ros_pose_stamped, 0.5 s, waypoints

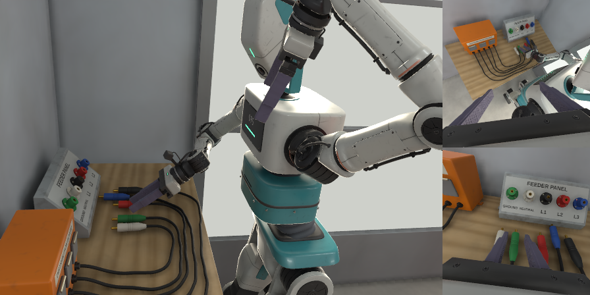R 472 -155 70, 81 0 -59, -1 -100 0, 45. L 197 240 551, 19 -39 -90, -37 -88 30, 128. Base. Camera 464 995 751, -21 -90 -38, -98 20 8
right_pose: {position: {x: 0.4720, y: -0.1553, z: 0.0697}, orientation: {x: -0.892, y: 0.005, z: -0.452, w: 0.000}}
right_gripper: {position: 0.0448}
left_pose: {position: {x: 0.1965, y: 0.2398, z: 0.5512}, orientation: {x: 0.960, y: -0.170, z: 0.130, w: 0.182}}
left_gripper: {position: 0.1280}
base: {forward: 0.0000, left: 0.0000, turn_left: 0.000}

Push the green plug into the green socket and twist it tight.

right_pose: {position: {x: 0.4823, y: -0.1545, z: 0.0179}, orientation: {x: -0.894, y: 0.007, z: -0.448, w: -0.001}}
